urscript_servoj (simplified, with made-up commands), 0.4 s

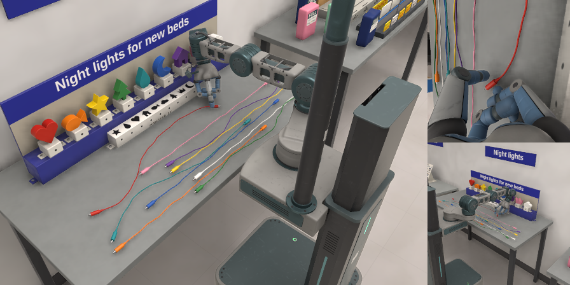R joints 69 -73 83 19 49 110 -2, 536 -118 15, -44 23 -87, 61 -64 -47, 17, tips 0 -39 158, -16 0 127, 0 -3 144, 22 0 96. Torso joints 577. Base. Camera -391 924 1056, 49 -56 -67, -75 -66 0
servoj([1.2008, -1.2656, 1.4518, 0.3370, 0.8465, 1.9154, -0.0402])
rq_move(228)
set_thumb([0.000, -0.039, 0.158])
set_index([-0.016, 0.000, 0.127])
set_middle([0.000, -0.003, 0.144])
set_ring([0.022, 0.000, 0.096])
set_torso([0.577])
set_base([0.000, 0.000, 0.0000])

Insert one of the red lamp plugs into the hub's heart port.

servoj([1.1959, -1.2635, 1.4871, 0.3085, 0.8674, 1.9104, -0.0589])
rq_move(251)
set_index([-0.017, 0.000, 0.127])
set_middle([0.000, -0.013, 0.136])
set_ring([0.023, 0.000, 0.099])
set_base([0.000, 0.000, 0.0001])
